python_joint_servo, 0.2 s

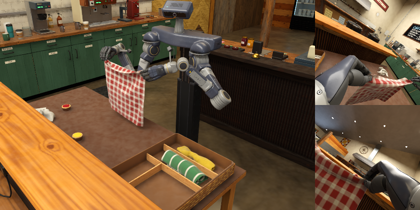R joints 22 31 40 125 78 -99 -33, 418 -296 401, 76 37 -53, 48 23 85, 0, tips 15 43 122, 20 57 125, 4 54 125, -13 50 122, -27 52 110. L joints 64 61 -58 126 78 -58 79, 434 73 410, 5 -93 -37, -100 -5 0, 0, tips 15 -41 125, 19 -55 127, 4 -49 126, -13 -47 122, -28 -49 109. Torso joints 649. Base. Camera 1497 1201 964, -65 -62 -44, -69 72 0
right.servo_j([0.384, 0.534, 0.706, 2.182, 1.354, -1.733, -0.576])
right.gripper.move(0.000)
right.move_thumb(0.015, 0.043, 0.122)
right.move_index(0.020, 0.057, 0.125)
right.move_middle(0.004, 0.054, 0.125)
right.move_ring(-0.013, 0.050, 0.122)
right.move_little(-0.027, 0.052, 0.110)
left.servo_j([1.110, 1.063, -1.015, 2.195, 1.358, -1.020, 1.371])
left.gripper.move(0.000)
left.move_thumb(0.015, -0.041, 0.125)
left.move_index(0.019, -0.055, 0.127)
left.move_middle(0.004, -0.049, 0.126)
left.move_ring(-0.013, -0.047, 0.122)
left.move_little(-0.028, -0.049, 0.109)
torso.move(0.649)
base.move(0.000, 0.000, 0.000)

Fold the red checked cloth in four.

right.move_thumb(0.018, 0.065, 0.112)
right.move_index(0.020, 0.042, 0.119)
right.move_middle(0.005, 0.048, 0.122)
left.move_thumb(0.017, -0.067, 0.114)
left.move_index(0.019, -0.038, 0.120)
left.move_middle(0.005, -0.041, 0.122)
left.move_ring(-0.013, -0.048, 0.122)
